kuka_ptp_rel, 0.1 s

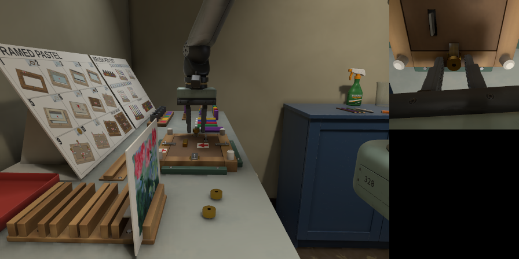R joints 42 43 -8 97 9 41 30, 405 -407 45, 0 0 -100, 100 9 0, 30. Torso joints 513. Base. Camera 392 326 219, 2 -97 -23, -100 -2 0

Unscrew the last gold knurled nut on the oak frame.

PTP_REL {A1 -2.38, A2 0.50, A3 -3.28, A4 -0.18, A5 3.26, A6 0.73, A7 10.30}
